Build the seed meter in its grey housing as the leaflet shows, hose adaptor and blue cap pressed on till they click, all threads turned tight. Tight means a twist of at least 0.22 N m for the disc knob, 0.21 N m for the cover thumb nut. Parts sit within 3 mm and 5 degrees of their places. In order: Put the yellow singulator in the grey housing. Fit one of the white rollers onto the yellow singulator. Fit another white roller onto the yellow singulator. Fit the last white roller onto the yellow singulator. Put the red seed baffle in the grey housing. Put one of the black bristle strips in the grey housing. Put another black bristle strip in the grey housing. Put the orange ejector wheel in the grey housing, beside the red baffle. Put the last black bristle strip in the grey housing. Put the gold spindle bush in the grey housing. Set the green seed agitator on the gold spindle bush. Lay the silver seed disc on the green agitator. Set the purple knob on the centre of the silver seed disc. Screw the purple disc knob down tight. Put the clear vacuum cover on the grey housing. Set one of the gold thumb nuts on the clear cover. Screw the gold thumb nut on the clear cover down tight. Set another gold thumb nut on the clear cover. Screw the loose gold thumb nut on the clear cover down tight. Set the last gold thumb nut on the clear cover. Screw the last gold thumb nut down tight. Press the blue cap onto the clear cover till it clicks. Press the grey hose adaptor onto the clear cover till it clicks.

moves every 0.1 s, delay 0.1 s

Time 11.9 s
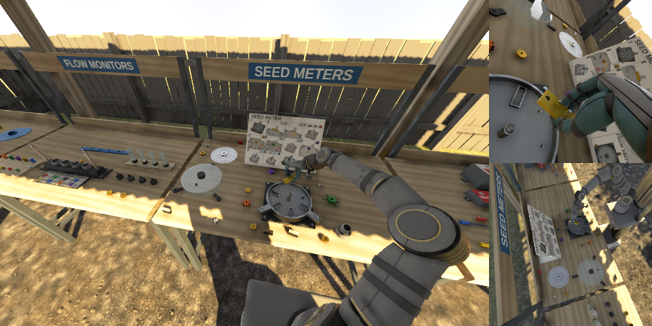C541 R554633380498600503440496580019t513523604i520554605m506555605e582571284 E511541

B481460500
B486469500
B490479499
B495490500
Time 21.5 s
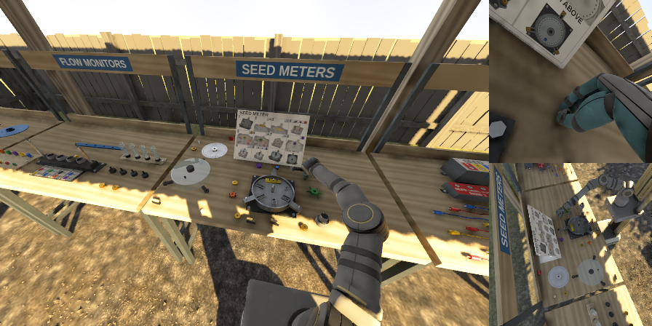C541 R585661406503600504551495586005t513530604i519545605m505550606e579598304 E511541

R499499500
R492495498
R482488496500498500500
R463475492500496500500
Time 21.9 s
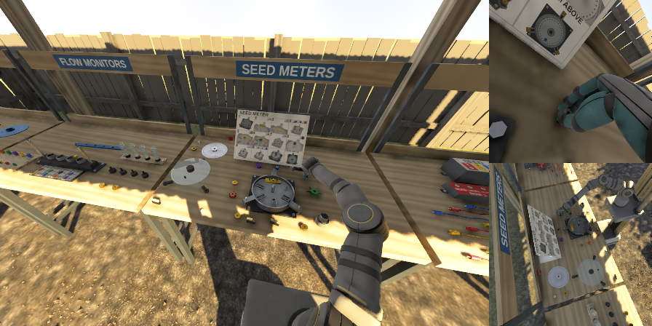C541 R583660406503600504551495586005t513530604i520544605m505550606e578596303 E511541

R446466488500494500500
R431462484500493500500
R425467482500492500500
R425478482500492500500
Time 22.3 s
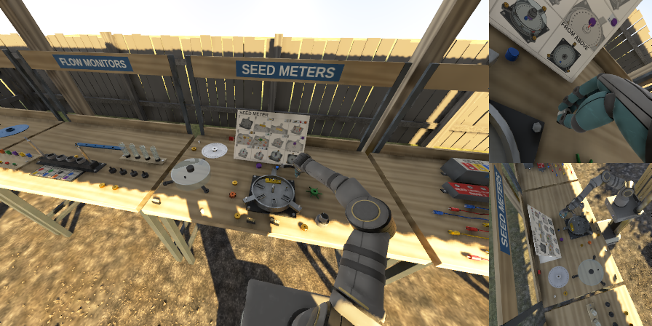C541 R565650402503600505545494589005t513530604i520544605m505550606e575586301 E511541

R430490484500492500500
R445502487499494501500
R462508491499496501500i499496498m500491495
R480508495
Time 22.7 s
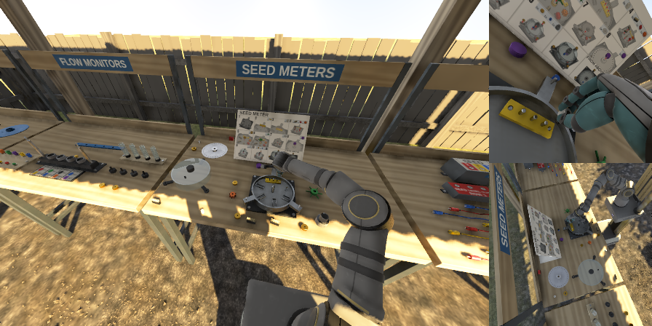C541 R544646397503600505538494592005t513530604i520544605m505550606e571582302 E511541

R492504498500499500500
hold
hold
hold
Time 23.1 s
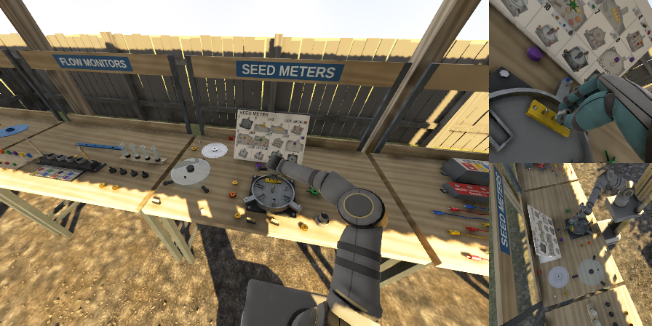C541 R539648396503600505536494593005t513529604i520544605m506550605e569583303 E511541

hold
R499502501
R498505501499500499500
R498507501
R500507500
R501508500e503507502
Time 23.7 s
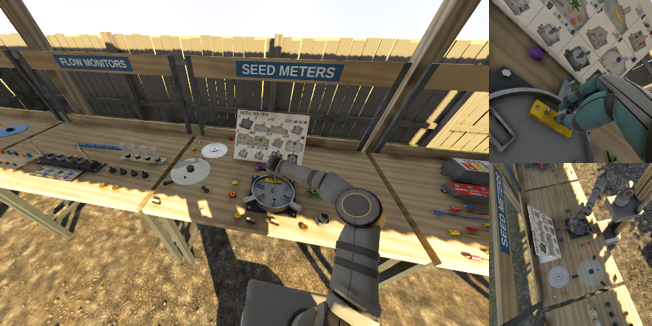C541 R538650396503600504536495593005t513529604i520544605m506550605e569584304 E511541

R501508500e505509502
R501508500
R501506500t501513495i499497499
hold
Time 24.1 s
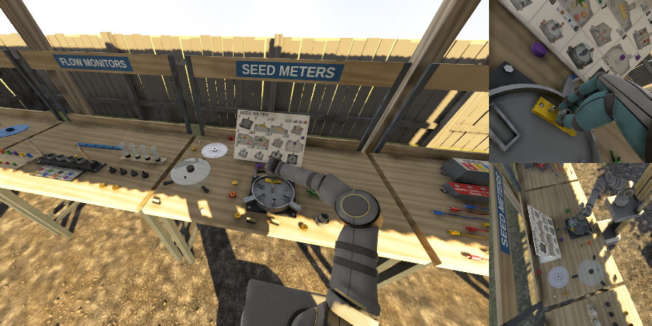C541 R538653396504600504536495593005t513529604i520544605m506550605e570586304 E511541

hold
hold
Rt501510497i499497499m499493497
Rt500503499i500499500m500498499
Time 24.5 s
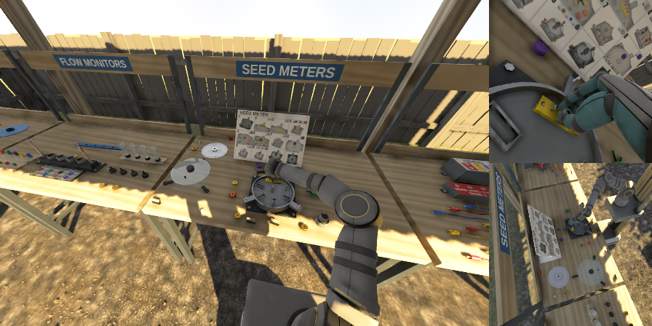C541 R538653396504600504536495593005t513529604i520545605m506550605e570586304 E511541

Rt500499500i500501500m500501500
Rt500499500i500501500m500501500
Rt500498500i500502500m500502500
Rt500498500i500503500m500502500
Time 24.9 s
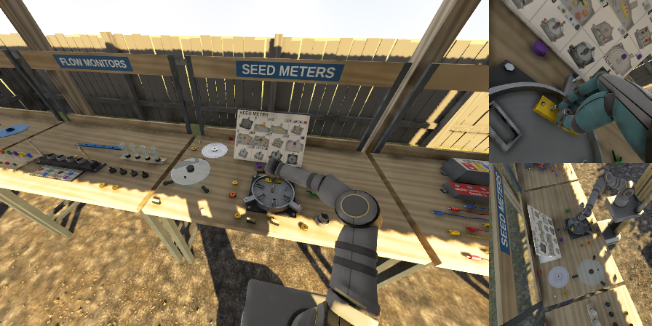C541 R538653396504600504536495593009t513528604i520546605m506552605e570586304 E511541

Rt500495500i500508500m500505500
Rt500496500i500508500
Rm499502500
Rt500499500
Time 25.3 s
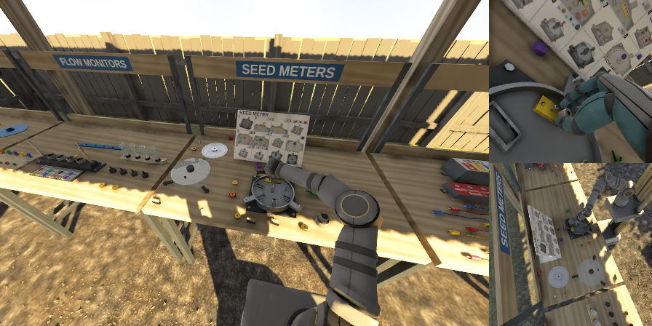C541 R538653396504600504536495593018t513524604i520552605m506556605e570586304 E511541

R500498500
R500492500
R500483500t500498500i500503500m500502500
R501469500t500497500i500504500m500503500
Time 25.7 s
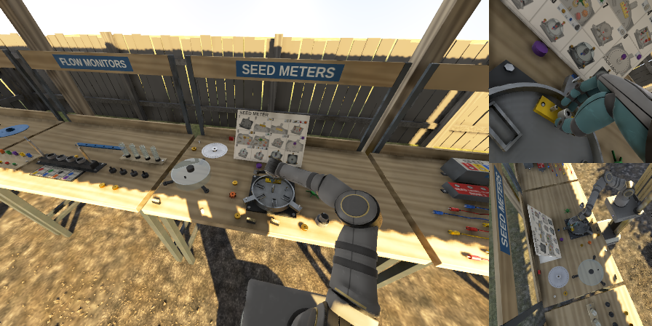C541 R538653396504600504536495593020t513523604i520555605m505556605e570586304 E511541

R501458499t500497500m500503500
R501460499
R501471499
R501485500
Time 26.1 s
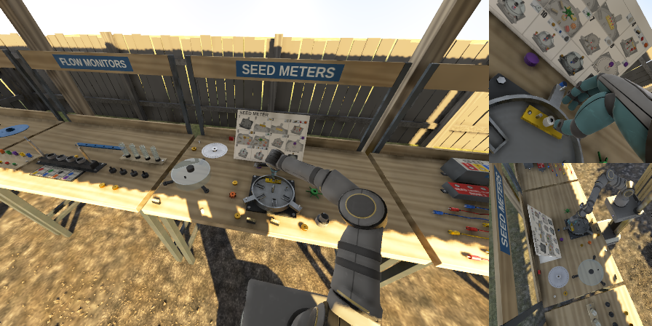C541 R538639396504600504536495593026t512520604i520559605m505559605e569581302 E511541

hold
hold
hold
hold
hold
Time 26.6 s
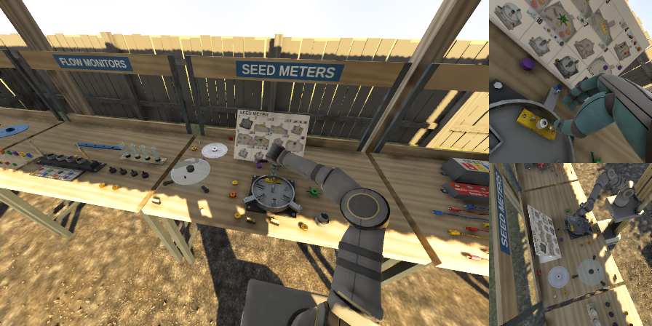C541 R538637396504600504536495593027t512520604i520559605m505559605e569581302 E511541

R501500500
hold
R501500500
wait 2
R500499499
R496497498501501502500
R488491494501503507500
R478484489502506513500
R467476483501509518500
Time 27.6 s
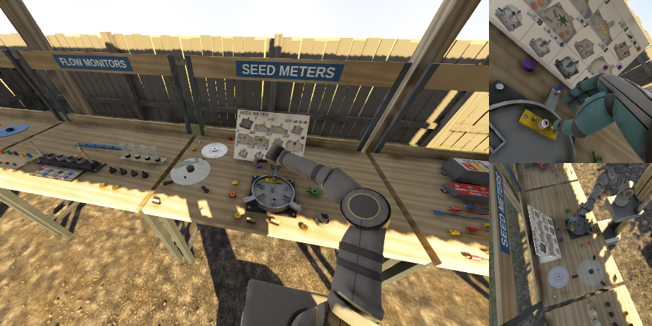C541 R536636395499600505538496592027t512520604i520559605m505559605e570579301 E511541

R456470475501512523500
R447464467499514527500e498479485
R439460456498516531500e497475481
R434457445495518533500e495472478
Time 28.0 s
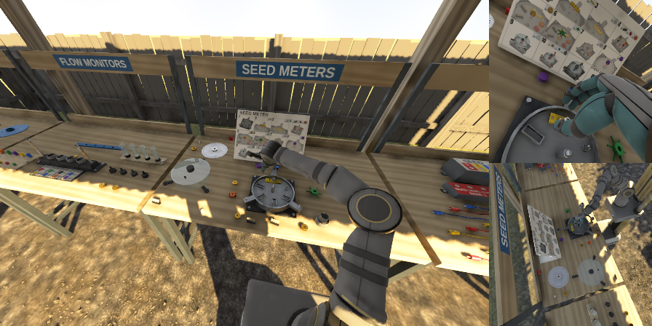C541 R519625386473596508551507586027t512520604i520559605m505559605e569573296 E511541

R430458433491521533500
R430460420488523532500
R434460409487524528500
R452455417494518519500e486462448
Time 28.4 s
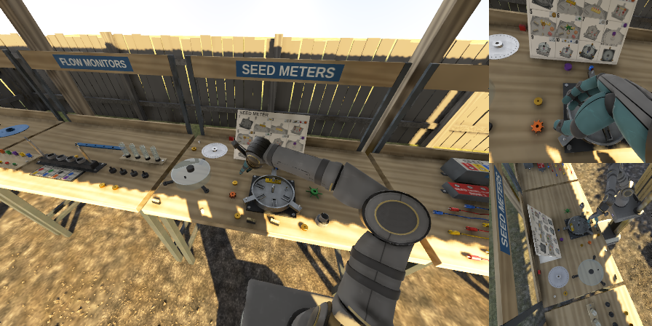C541 R497612367444582511561532572027t512520604i520559605m505559605e568565289 E511541

R476448446507505505500e481462440
R495447480519493491500e474467438
R502453502524484479500e466474446
R499466512524481470500e455481455
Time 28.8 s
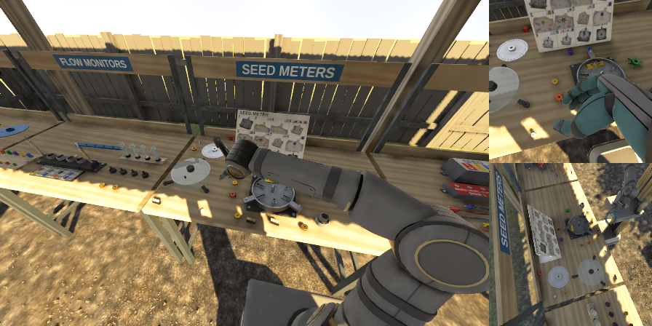C541 R485593347438575522565533569027t512520604i520559605m505559605e559551266 E511541

R493480515522479464500e447487466
R487496519519479460500e442494478
R478512519513478460500e441500491
R465527517507477464500e442506503
